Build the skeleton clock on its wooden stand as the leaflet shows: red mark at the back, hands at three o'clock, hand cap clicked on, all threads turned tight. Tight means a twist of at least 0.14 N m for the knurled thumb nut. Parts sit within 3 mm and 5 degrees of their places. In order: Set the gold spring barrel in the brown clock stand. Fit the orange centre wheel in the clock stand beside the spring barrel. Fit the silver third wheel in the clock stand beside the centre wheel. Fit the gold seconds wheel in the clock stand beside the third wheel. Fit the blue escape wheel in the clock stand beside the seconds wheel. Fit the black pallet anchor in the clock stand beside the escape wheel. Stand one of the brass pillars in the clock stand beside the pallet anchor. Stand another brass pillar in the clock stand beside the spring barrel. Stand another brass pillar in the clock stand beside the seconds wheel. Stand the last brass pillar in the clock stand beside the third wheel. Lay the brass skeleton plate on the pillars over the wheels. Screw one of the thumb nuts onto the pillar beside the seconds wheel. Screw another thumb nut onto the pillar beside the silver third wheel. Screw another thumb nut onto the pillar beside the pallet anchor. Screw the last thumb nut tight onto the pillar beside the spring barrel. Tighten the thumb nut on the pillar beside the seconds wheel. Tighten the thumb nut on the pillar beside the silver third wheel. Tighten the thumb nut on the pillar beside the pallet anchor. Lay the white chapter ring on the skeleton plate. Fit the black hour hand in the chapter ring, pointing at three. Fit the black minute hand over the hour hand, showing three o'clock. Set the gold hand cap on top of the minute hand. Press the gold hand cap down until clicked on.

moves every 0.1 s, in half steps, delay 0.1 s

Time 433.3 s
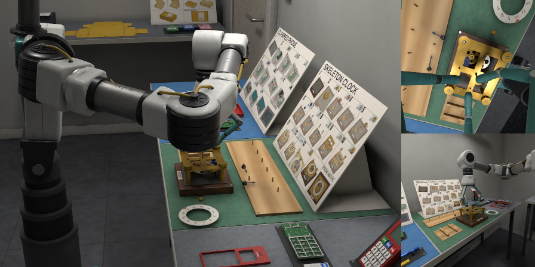C523 R512652584500600500400499491031t500478667i519511667m481511668e505594500

R524522543499450497500
R510512524501474498500
hold
R499500504
hold
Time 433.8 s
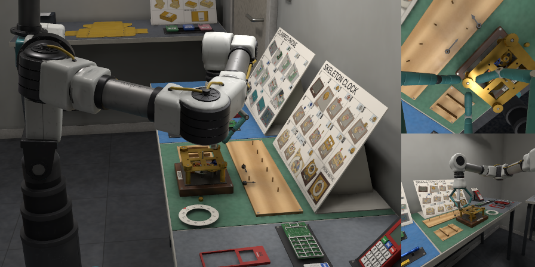C523 R516655591500600499407500464031t500478667i519511667m481511668e507595505

hold
R496504502
R496510502
R494514501
R496514502
R496510502
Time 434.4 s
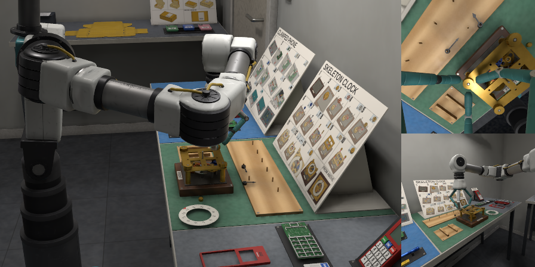C523 R516657591500600500407500464031t500478667i519511667m481511668e507596504

R497506501500498500500
hold
hold
hold
hold
